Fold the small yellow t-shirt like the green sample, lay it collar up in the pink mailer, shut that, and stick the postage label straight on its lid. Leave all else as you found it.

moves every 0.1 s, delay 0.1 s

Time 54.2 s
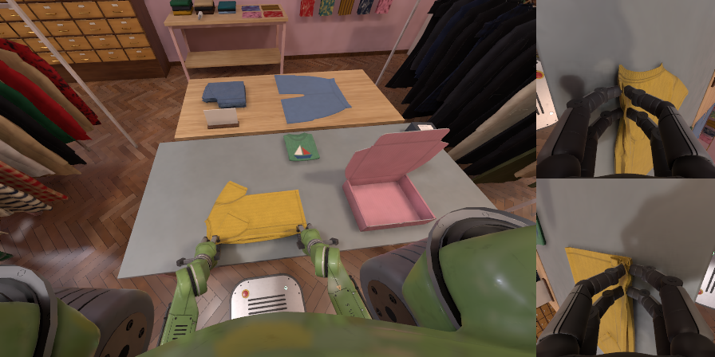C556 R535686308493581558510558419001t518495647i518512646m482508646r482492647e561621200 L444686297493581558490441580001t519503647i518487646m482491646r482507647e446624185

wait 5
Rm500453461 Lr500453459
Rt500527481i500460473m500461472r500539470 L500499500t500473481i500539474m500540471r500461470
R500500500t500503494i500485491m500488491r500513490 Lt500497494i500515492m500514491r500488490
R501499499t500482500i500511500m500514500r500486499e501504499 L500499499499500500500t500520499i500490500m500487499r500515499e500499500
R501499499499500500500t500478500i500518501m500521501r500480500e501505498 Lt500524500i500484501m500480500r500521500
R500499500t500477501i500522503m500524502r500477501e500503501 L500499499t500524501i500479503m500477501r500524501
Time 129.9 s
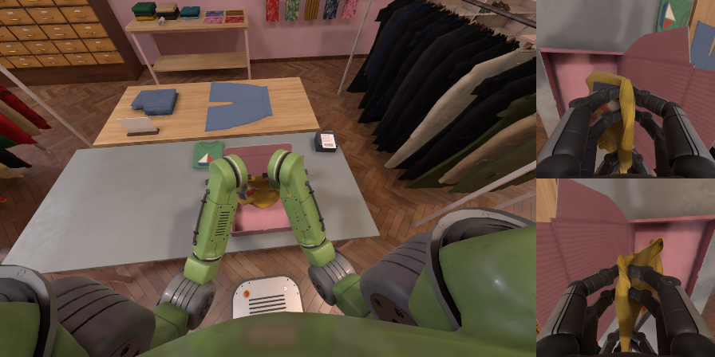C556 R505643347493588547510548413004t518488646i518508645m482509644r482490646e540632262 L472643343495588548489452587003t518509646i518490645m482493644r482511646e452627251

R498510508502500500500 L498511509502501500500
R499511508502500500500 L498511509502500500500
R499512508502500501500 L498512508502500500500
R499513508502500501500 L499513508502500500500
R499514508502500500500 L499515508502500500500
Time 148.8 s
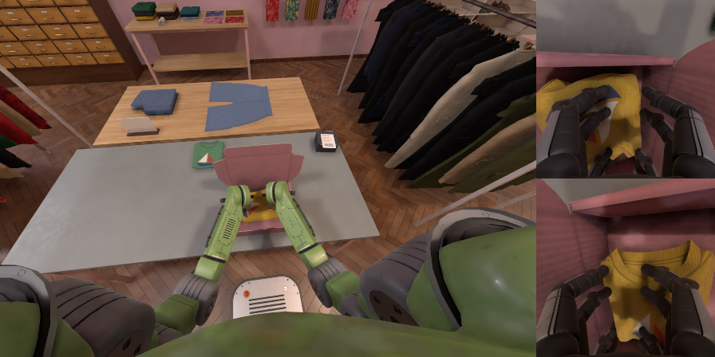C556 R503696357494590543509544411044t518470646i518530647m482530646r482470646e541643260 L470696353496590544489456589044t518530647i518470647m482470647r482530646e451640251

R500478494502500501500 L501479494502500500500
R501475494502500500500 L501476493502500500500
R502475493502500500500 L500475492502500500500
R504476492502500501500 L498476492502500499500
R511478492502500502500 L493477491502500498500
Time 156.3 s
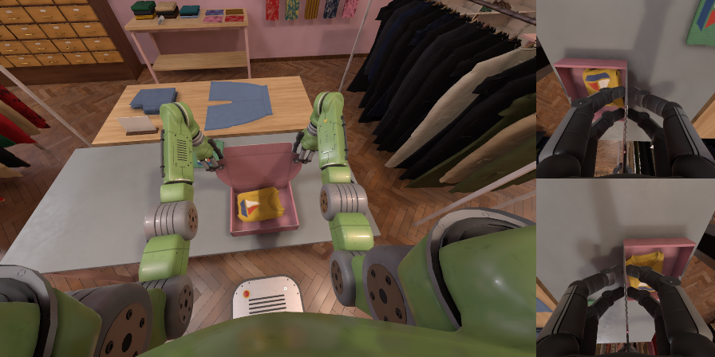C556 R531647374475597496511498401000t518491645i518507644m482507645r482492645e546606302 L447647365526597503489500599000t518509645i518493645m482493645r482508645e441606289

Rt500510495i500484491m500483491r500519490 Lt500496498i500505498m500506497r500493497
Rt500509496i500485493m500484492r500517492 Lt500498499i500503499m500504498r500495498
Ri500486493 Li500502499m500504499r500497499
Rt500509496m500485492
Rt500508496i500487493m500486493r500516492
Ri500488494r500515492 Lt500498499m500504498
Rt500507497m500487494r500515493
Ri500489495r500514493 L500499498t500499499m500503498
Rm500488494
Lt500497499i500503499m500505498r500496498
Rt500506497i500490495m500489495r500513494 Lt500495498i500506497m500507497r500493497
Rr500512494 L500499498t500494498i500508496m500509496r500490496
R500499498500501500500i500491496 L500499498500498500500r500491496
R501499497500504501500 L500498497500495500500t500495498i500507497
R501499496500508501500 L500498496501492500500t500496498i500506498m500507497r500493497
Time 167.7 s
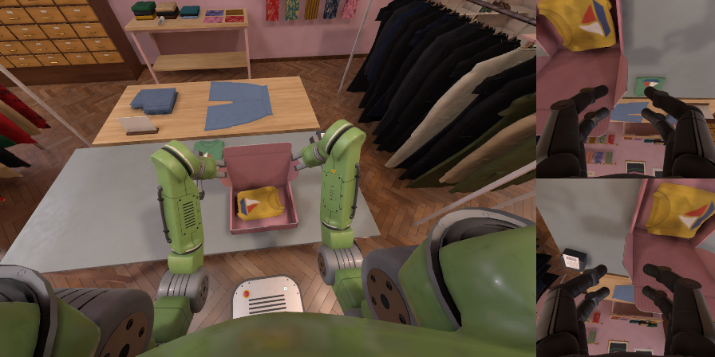C556 R533625355489586551406507467050t519467647i518532646m482533646r482467646e544627270 L449629345500585553400502496050t518533646i518468647m482467647r482533647e448629256

R494490500500492495500t500512500i500489500m500488500r500511500 L494499498499508503500i500505500m500505500
R492488500500490494500t500504499i500495499m500495499r500505499 L493499498499510504500t500495500i500505500m500505500r500495500
R491486501500489493500t500515495i500477493m500478493r500522493 L493498498498511504500t500495500i500505500m500505500r500495500
R489486501500488493500t500502500i500497500m500498500r500502500 L492498498498512504500t500495500i500505500m500505500r500495500
R489487501500488493500t500507498i500490498m500490498r500509498 L492499498498512505500t500495500i500505500m500505500r500495500
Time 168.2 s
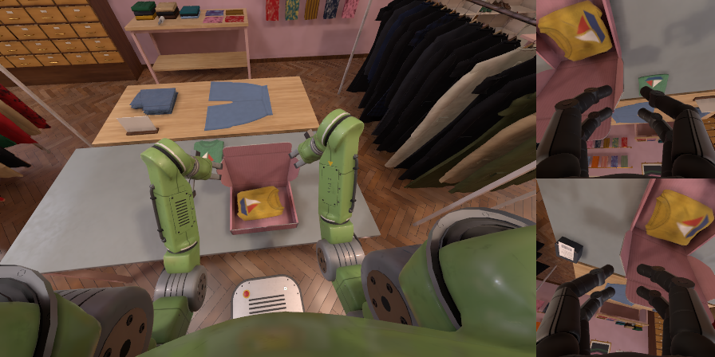C556 R529620355490587549413516453027t519478645i518521645m482521645r482478645e543621272 L446629345503586551401496512037t518527646i518474647m482473647r482527647e447627256

R489487501500488493500t500516494i500480491m500479492r500520492 L493499499499512505500t500495500i500505500m500505500r500495500
R489488502500488493500t500497501i500505502m500504502r500496502 L493499499499512505500t500495500i500505500m500505500r500495500
R489490502500488493500m500510504 L493499498498513505500t500496500i500505500m500505500r500495500
R489491502500488493500i500516506 L494499498498513505500t500496500i500505500m500505500r500495500
R488492502500488493500t500495502 L494499498498512504500t500496500i500505500m500505500r500495500
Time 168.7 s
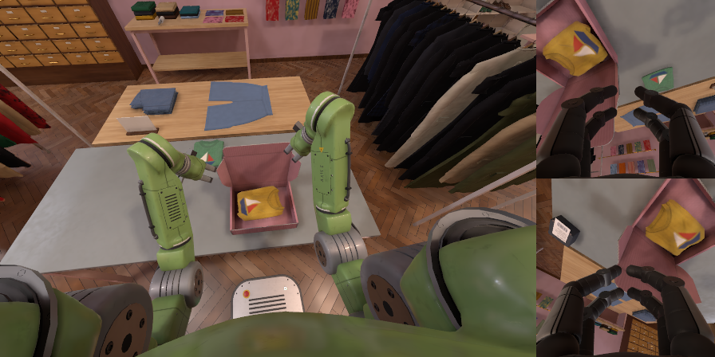C556 R523614357491589546429526434014t519484645i518513644m482514645r482486644e540613275 L442629344507588547407488535022t518519646i518481647m482480647r482519647e445624258

R488494502500488493500 L494499498498512504500t500496500i500505500m500505500r500495500
R488496502500488493500 L494499499499512505500t500496500i500506500m500505500r500495500
R488498503500488493500 L494499499499512505500t500496500i500506500m500505500r500495500
R488498503500489494500 L495500499499513504500t500496500i500506500m500505500r500495500
R488499503500489495500 L495500499500514503500t500496500i500506500m500505500r500495500
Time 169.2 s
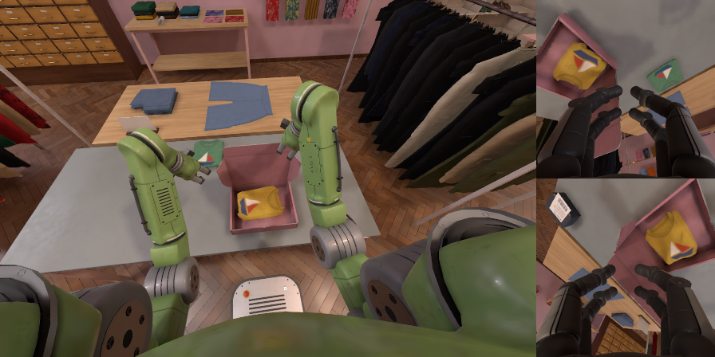C556 R517611359493590543451534420026t519479647i518521647m482521647r482479646e537607278 L438628344510590542419482557009t518513646i518489647m482487647r482512647e444620259

R488500503500489495500 L495500500500514503500t500496500i500506500m500505500r500495500
R487499503499490495500 L496501500500514504500t500496500m500506500r500495500
R487499503499490495500 L495501501500513504500t500496501r500496500
R487500504500490495500 L495502502500513503500t500497500i500502499m500501499r500499499
R486500504500490495500e492498509 L496502502500514503500t500490496i500515493m500515493r500485493
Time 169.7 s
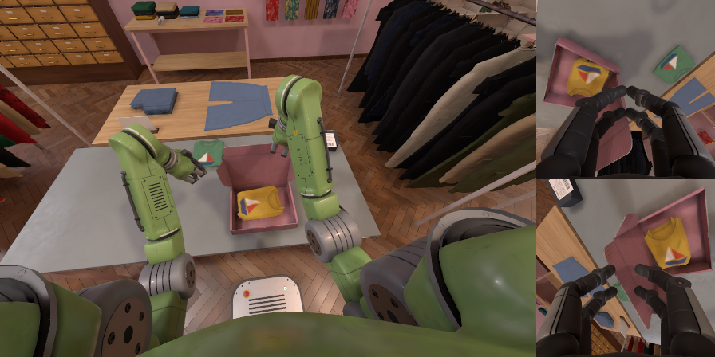C556 R510611361494591540471537412026t519479647i518521647m482521647r482479646e534604281 L436629345514591538438478576000t518508647i518494648m482493647r482507647e442617260

R486500504499490495500e491498511 L496503502500514504500t500495498i500508497m500508497r500492497
R486500505499489495500 L496504502499514504500t500496498i500507497
R486501505499489495500 L496504503499514503500
R486500505500490495500 L496503503500513503500t500497498i500506497m500507497
R486500504500491496500 L497503503500512503500m500506497r500493497
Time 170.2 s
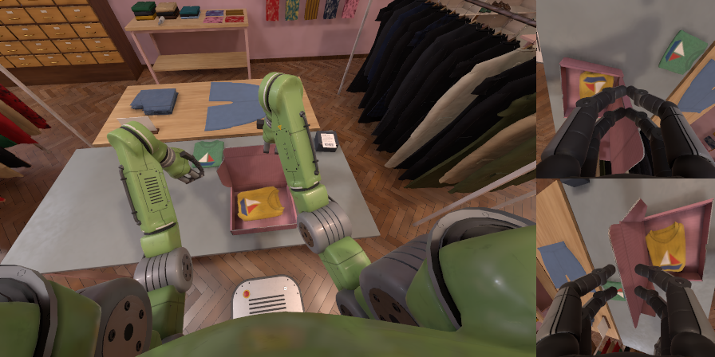C556 R502613364495593538491537408026t519479647i518521647m482521647r482479646e530602285 L434632346518593533460476588000t518507647i518495647m482494647r482506647e441615263

R487500504500491496500 L498503502500512503500i500505497r500494497
R490501503500493497500 L498502502500510502500
R493500502500495498500 L499502501500507502500
R496499501500497499500 L500500500
Lt500497498
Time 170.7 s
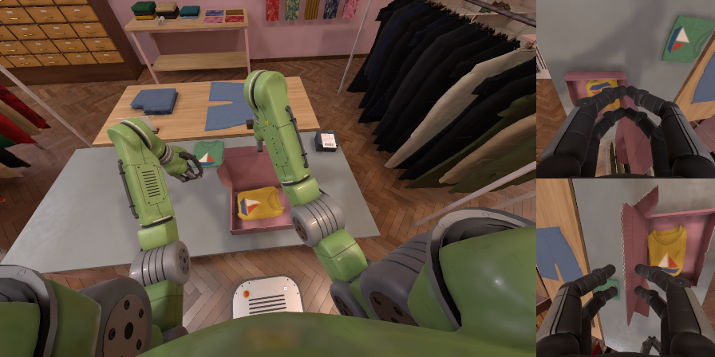C556 R495613367497593536509536407026t519479647i518521647m482521647r482479646e526600288 L432634348520594528482475595000t518507647i518495647m482494647r482506647e440612265

Lm500505497
Lr500495497
hold
Lt500497499i500504498
R501500499 L501500500r500495498
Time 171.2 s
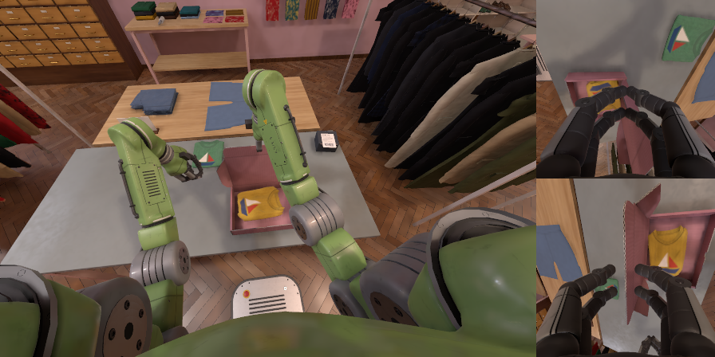C556 R495613367497593536510536407026t519479647i518521647m482521647r482479646e526600289 L432634348520594528482475595000t518508646i518495646m482494646r482506646e440612265

R502500500 Lm500505498
hold
Lt500498499r500495498
Lm500504498
hold
R501502499t500505500i500495500m500495500r500504500 Lr500496498
R500506501 L501499499
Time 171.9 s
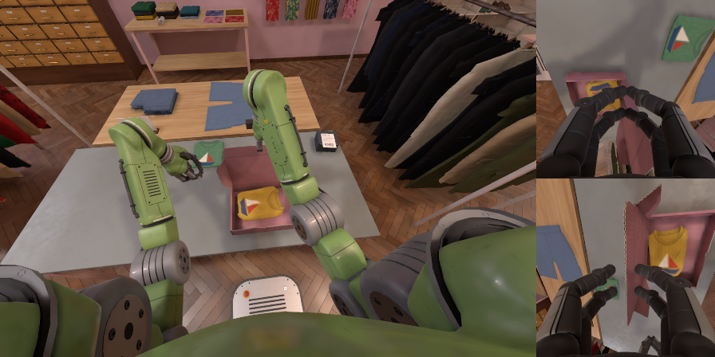C556 R495614367497593536510536407026t519479647i518521647m482521647r482479646e526600289 L432634348520594528482475595000t518508646i518495646m482494646r482506646e440612266

R500509502r500504500
R501511504501500500500t500503499i500495499m500495499r500504499
R501513504t500501500i500499500m500499500r500501500
R500514504501499501500
R500512503
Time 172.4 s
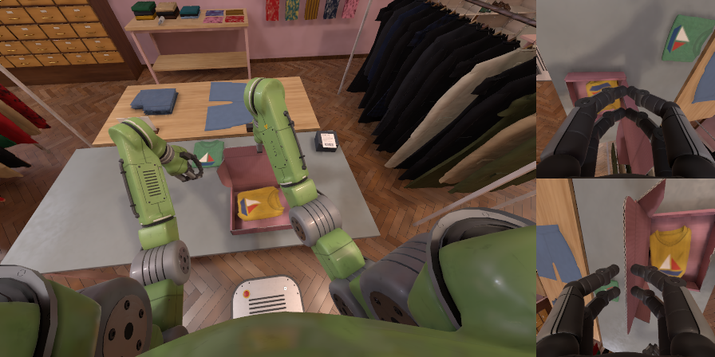C556 R495619369497593536510536407014t519484646i518515646m482515646r482484646e526604289 L432634348520594528482475595000t518508646i518495646m482494646r482506646e440612266

R501510502m500501500 Lm500504498
R501507501i500501500
hold
R500500499
hold
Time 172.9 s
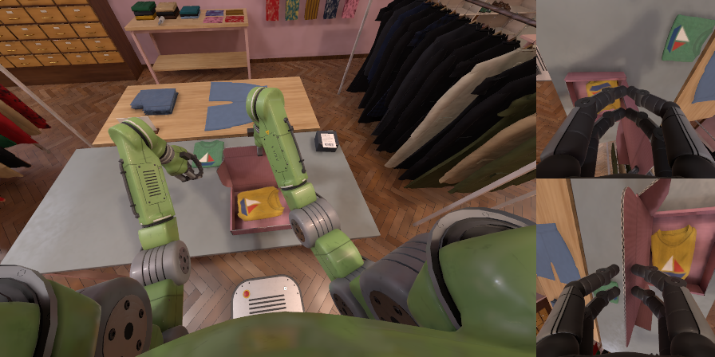C556 R495624371496593537511537408016t519484647i518516646m482516647r482484646e526607289 L432634348520594528482475595000t518508646i518495646m482494646r482506646e440612266

hold
R501499499t500504500i500495500m500496500r500504500
hold
Ri500496500m500496500
Rt500503499i500496499m500496499r500503499 Lm500503498r500497498
Rt500507497i500490496m500490496r500509497
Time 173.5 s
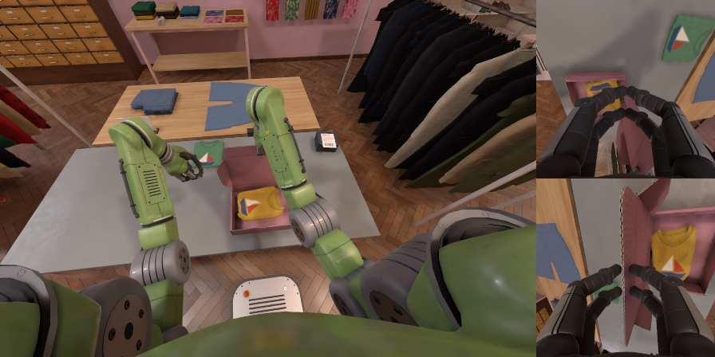C556 R494624371496593537511537408008t519488647i518512647m482513647r482487646e526607289 L432634348520594528482475595000t518508646i518495646m482494646r482506646e440612266

Rt499500500i500500501m500499500r500501500
Rt500498501i500502501m500502501r500499501
Ri500504502m500504502r500498502
Ri500502500
R501500498502500500500m500501500
R501500497505500500500 Li500503498
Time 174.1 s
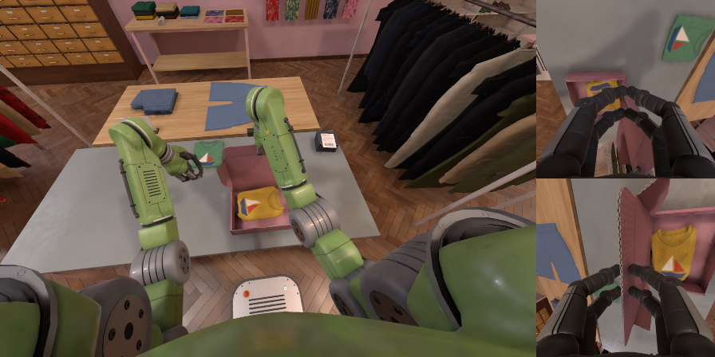C556 R494624371496593537511537408007t519489647i518512647m482511647r482488647e526607289 L432634348520594528482475595000t518508646i518495646m482493645r482506645e440612266

R501500495508500501500
R502500494510500502500
R502501493511500501500
R501502492512500501500
R501502493513500502500
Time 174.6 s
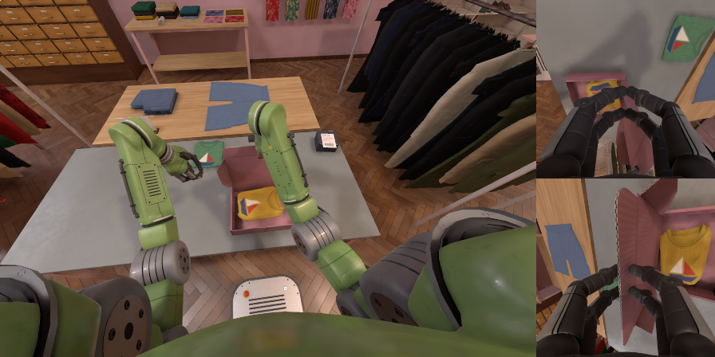C556 R495624369494587549510549413008t519488647i518512646m482511646r482488647e529615282 L432634348520594528482475595000t518508646i518495646m482493645r482506645e440612266

R501502493514500502500
R502502493514500502500
R502503493513500502500
R502503493513500501500
R501504494514500501500
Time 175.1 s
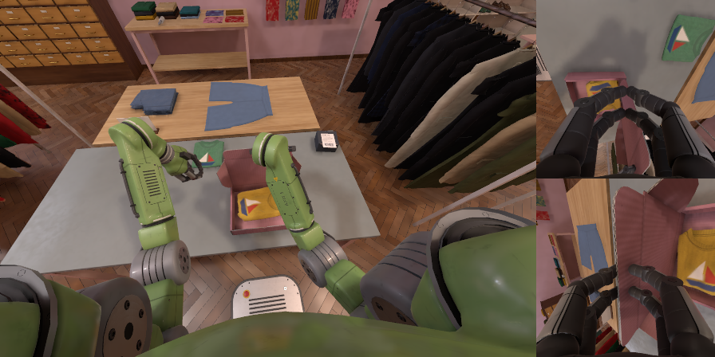C556 R495625367492570570508571430009t519487647i518512646m482512646r482488647e534626270 L432634348520594528482475595000t518508646i518495646m482493645r482506645e440612266

R501504494514500502500t500502499i500499500
R502505494513500502500t500503499r500501499
R502506494513500502500t500504499
R502507495514500502500t500505498 Li500504499
R501507495514500502500t500506498
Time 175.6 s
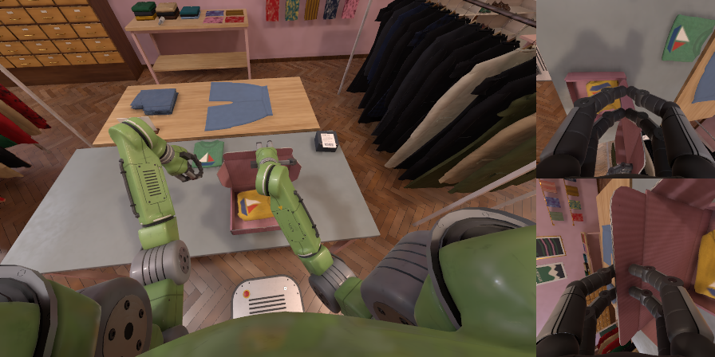C556 R495626364490552585506585448011t519485648i518512646m482512646r482487647e541635257 L432634349520594528482475595000t518508646i518495646m482493645r482506645e439612266

R501508496513500501500t500508497r500504498
R502509497513500501500t500509497i500499501 Li500504498
R502510497514500502500t500510496r500505498
R502511497514500502500t500509497i500497500m500496499r500507498
R502511498514500502500t500511496i500493498m500492497r500512496
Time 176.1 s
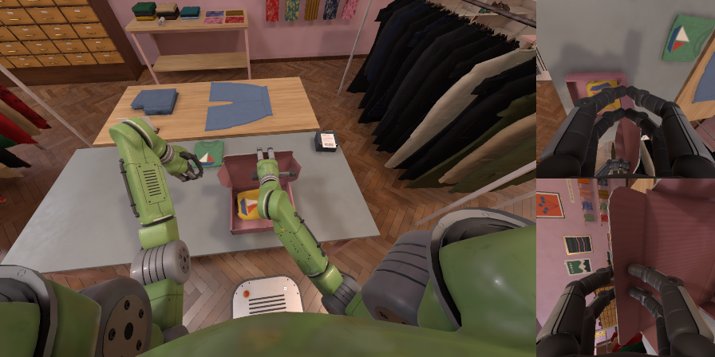C556 R496628362489526596503596474012t519483648i518512646m482512646r482485647e549639248 L432634349520594528482475595000t518508646i518495646m482493645r482506645e440612267

R501512498513500502500t500514494i500488495m500487494r500516493
R501512499513500502500i500489495m500488495r500515494
R501512499513500501500t500513495m500490496 L501500500500501500500
R501511499512500501500t500512495i500489495m500489495r500514494
R501509500511500502500t500512495i500488494m500487494r500516493
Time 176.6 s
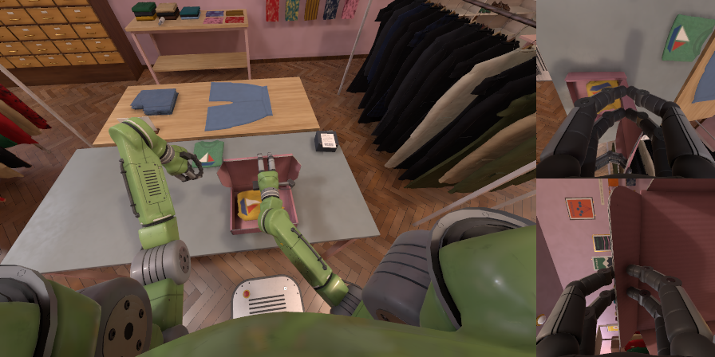C556 R496631361489501599500600499005t518487646i518508645m482508645r482489646e554643242 L432634349520594528483475595000t518508646i518495646m482493645r482506645e439612267

R501507500509500501500t500510496i500489495r500515493
R501505500506500500500t500508497m500489495r500514494
Ri500490496
Rt500507498i500491496m500491496r500512495
Rt500506498i500492497r500511495
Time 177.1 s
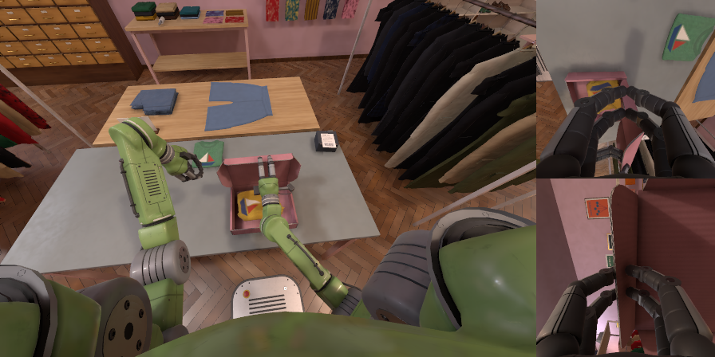C556 R496633360488488599499599512002t518489645i518507644m482507645r482490646e555644241 L432634349520594528483475595000t518508646i518495646m482493645r482506645e439612266

Ri500493497m500492497r500510496
R501503500501501500500t500505499i500495498m500495498r500509497
R501506499502500500500t500504499i500496498m500496498r500508497
R501509499502500500500t500503499i500497499m500497499r500507498
R501511499502501500500t500503499i500499500m500499500r500505498
R501513500502501500500t500502499i500502501m500501501r500504498
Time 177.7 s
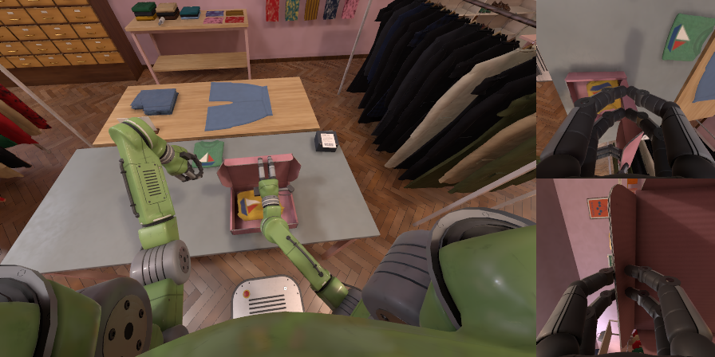C556 R496634360488486598498599514002t518489647i518506644m482506644r482489646e555645241 L432634349520594528483475595000t518508646i518495646m482493645r482506645e439612267

R501514500503501500500t500501499i500504501m500503501r500504498
R501513501i500504501r500504498
R501512501501500500500t500503499r500506498
R501509501501500500500t500507498i500496499m500497499r500512496
Rt500511496i500491496m500491496r500517493
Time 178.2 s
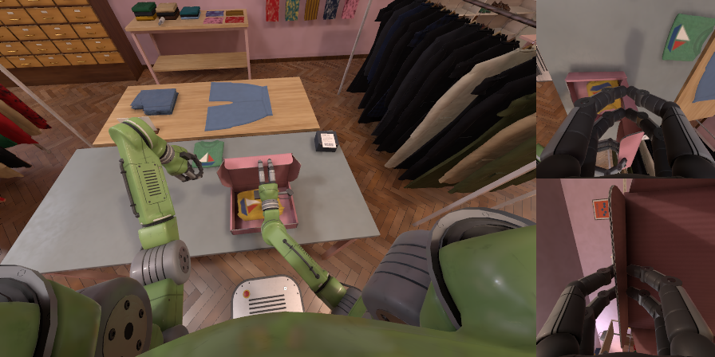C556 R496638359488481598497598519008t519485647i518509645m482508645r482485647e555645241 L432634349520594528483475595000t518508646i518495646m482493645r482506645e439612266

Rt500513495i500488495m500488495r500520492
R501503500t500509497i500493497m500493497r500514494
Rt500506498i500498500m500497499r500510496
R501504501t500503499i500499500m500498499r500505498
R501507501t500500499i500500499m500500499r500501500
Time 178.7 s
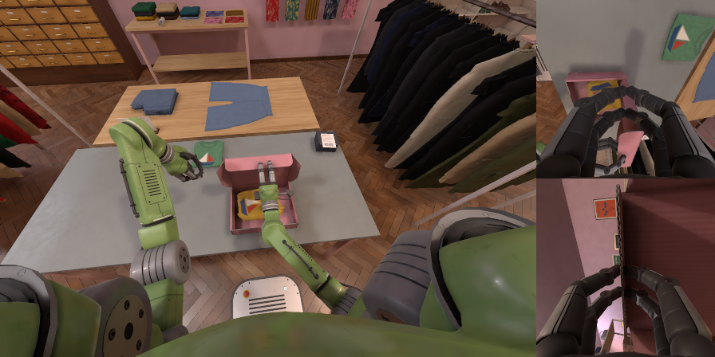C556 R496639359488481597497598519000t519489646i518504643m482504644r482489646e555645241 L432634349520594528483475595000t518508646i518495646m482493645r482506645e439612267

R501509502t500499500i500501500m500501500r500499500
R501509502t500499499i500502500m500502500r500500499
R501509502t500500499i500503501m500503501r500501499
R501509502t500501498i500504500m500504500r500501498
R501509502t500498498i500510501m500511501r500498498
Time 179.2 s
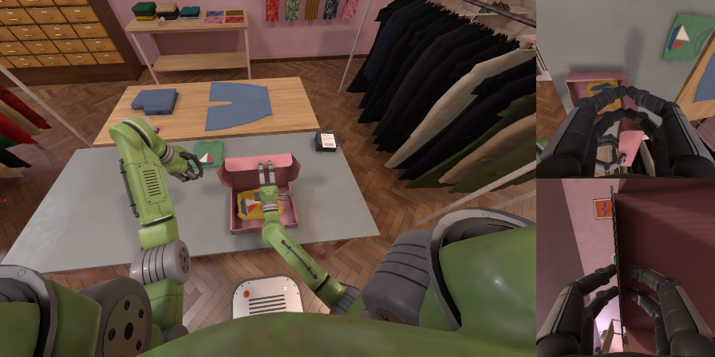C556 R496642360488480597497598519008t519482648i518506643m482506644r482482648e554646242 L432634349520594528483475595000t518508646i518495646m482493645r482506645e439612266

R501508503t500499498i500511502m500511502r500499498 Lt500499499
R501508503t500500498i500510502m500510502r500500498
R501508503i500506502m500506502 Li500503499
R501509503t500505498i500498500m500497500r500507498 Lt500498499
R501509503t500513497i500486496m500486496r500518495
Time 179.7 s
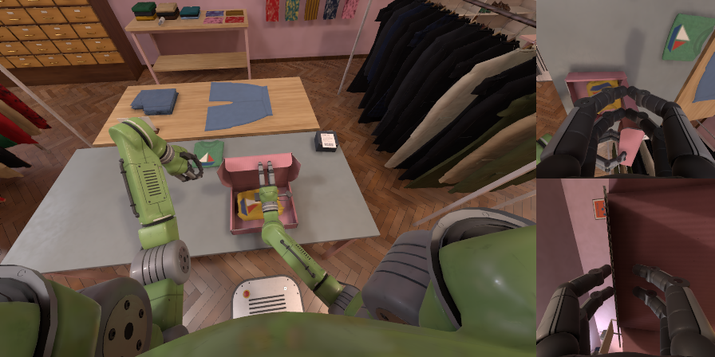C556 R495645361488480597497598519027t519474647i518517645m482518646r482474647e553646243 L432634349520594528483475595000t518508646i518495646m482493645r482506645e439612266

R501507503t500523492i500474488m500473488r500531488 Lt500503501i500498501m500496501r500504501
R501505502t500529488i500469482m500468482r500539481 Lt500500501m500498501r500502501
Rt500517493i500484492m500484491r500524489 Lm500499501r500501501
Rt500507498i500496499m500495498r500514495 Lt500498500i500499500
Rt500503499i500502501m500501500r500509497 Lt500497500i500501500m500502500r500498500
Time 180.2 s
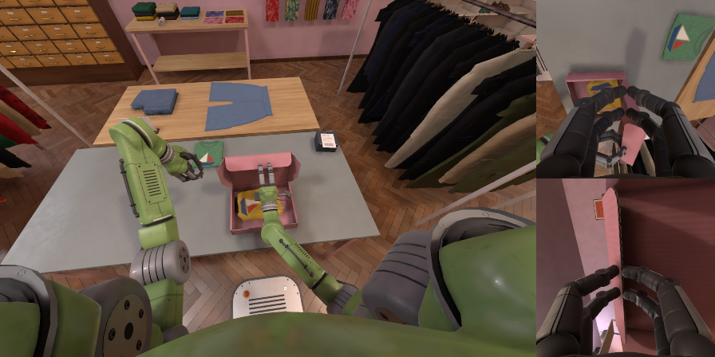C556 R495646362488480597497598520001t519485644i518502640m482502641r482485644e552646244 L432634349520594528483475595000t518509647i518493647m482491646r482509646e439612267

R502504500t500502499i500501500r500505499 Lt500494497i500510495m500508496r500492496
R502500498t500501499i500499499m500499499r500501500 Lt500481489i500529482m500527483r500473483
R502495495498501499500t500500499i500499499m500499499r500499500 Lt500470478i500543465m500540467r500460467
R502491493497501499500t500499499i500500499m500500499r500499499 Lt500475483i500536473m500534475r500466475
R502489491t500499500i500502500m500502500r500499499 Lt500482489i500528482m500525484r500475484
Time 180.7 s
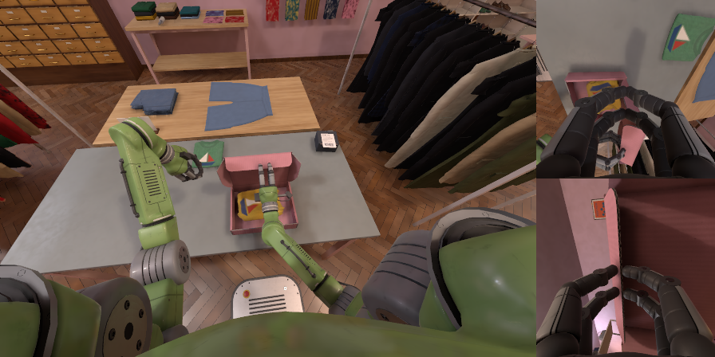C556 R496644360488482598498598518005t519482645i518503641m482503641r482482645e554646242 L432635349520594528483475595000t518505645i518496645m482495644r482505644e439612266

R502490490498500500500t500499500i500503500m500503500r500499499 Lt500490494i500519489m500516491r500484491
R503490490497500500500t500499500r500499499 Lt500497497i500509495m500506497r500494497
R504490489497501499500 Lt500502499i500500499m500498500r500502500
R504491488497501499500 Lt500502499m500498500r500502500
R504493487497500500500 Lt500501500
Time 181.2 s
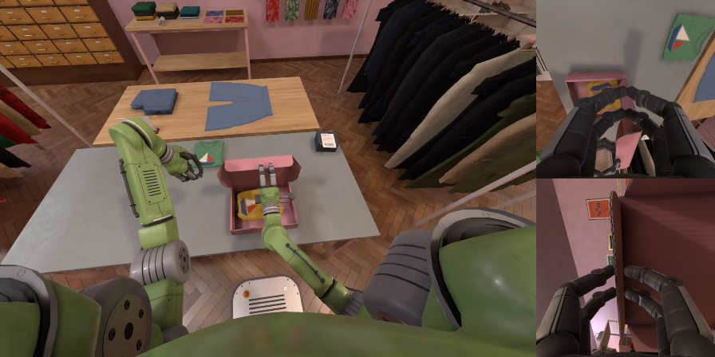C556 R496640355488487598499599513010t519480645i518506641m482506641r482480644e558644239 L432634349520594528483475595000t518508645i518496645m482494644r482506644e439612266

R504494488498500500500 Li500501500
R503495489498500500500 Lt500487493i500518489m500518490r500482490
R502496493i500505502m500505502r500500501 Lt500474484i500534474m500535475r500465475
Rt500499501i500511504m500512504r500499502 Lt500472480i500537468m500538470r500462470
Rt500498502i500513505m500514505r500498502 Lt500479486i500529478m500530479r500471479
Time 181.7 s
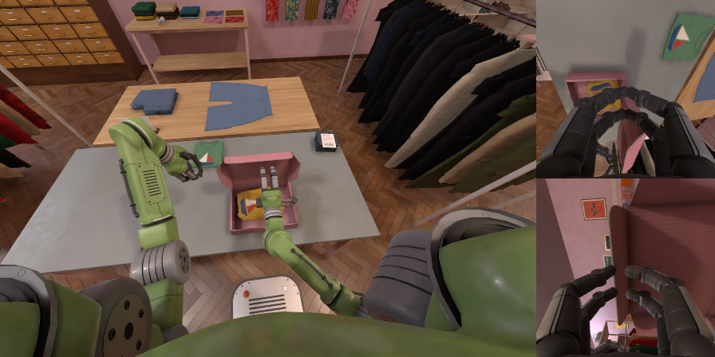C556 R498637350488491599499600508012t519480645i518508641m482508642r482480644e562642236 L432634349520594528483475595000t518507643i518497643m482495643r482505643e439612266

Ri500511504m500511504 Lt500486491i500521486m500521487r500479487
Ri500508502m500507502 Lt500493496i500512493m500512493r500488493
Rt500499500r500499501 Lt500500499i500503499m500503499r500498499
Rt500499500 Lt500504501i500496502m500496501r500504501
Lt500504501i500496502
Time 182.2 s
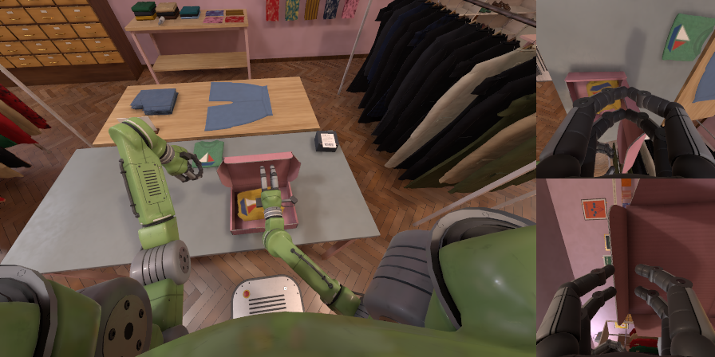C556 R498637350488491599499600509028t519478646i518521646m482521646r482478646e562643236 L432634349520594528483475595000t518508643i518497643m482494643r482506643e439612266

R501499498t500502500i500499500m500498500r500502500 Lm500497501r500503501
R503498496497500500500t500504500i500496500m500496500r500505499 Lt500489495i500515491m500515492r500485492
R505496494494500500500t500504500m500496500r500505499 Lt501475485i500533475m500533477r500467477
R509494491491500500500t500504500i500496500m500496500r500505500 Lt501469479i500540464m500540466r500460466
R511493489489500500500t500504500i500496500m500496500r500504500 Lt500476484i500533474m500533475r500467475
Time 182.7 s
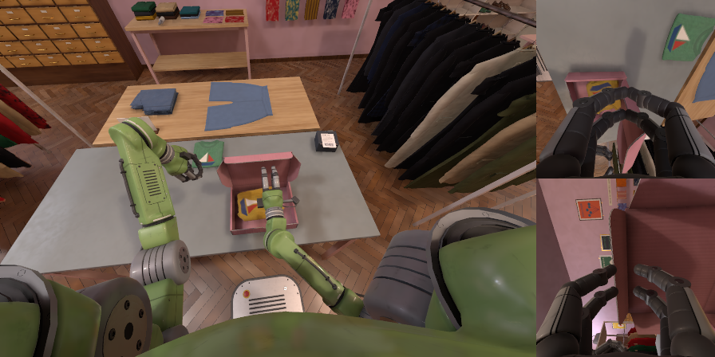C556 R499636349488496599499600504023t519481646i518520646m482519646r482481646e564642235 L432635349520594528483475595000t518507642i518497643m482495642r482505642e439612266

R513493490487500500500t500504500m500496500r500504500 Lt500483489i500525482m500525483r500475483
R514493491486500501500t500504500i500496500m500496500r500504500 Lt500489493i500517489m500517490r500483490
R515494494485500501500t500504500i500496500m500495500r500504500 Lt500496498i500509496m500508496r500492496
R517495497485499500500t500504500r500504500 Lt500503501i500499501m500498501r500502501
R518496500486499500500t500504500i500496500m500495500r500504500 Lt500505502i500496503m500494502r500505502
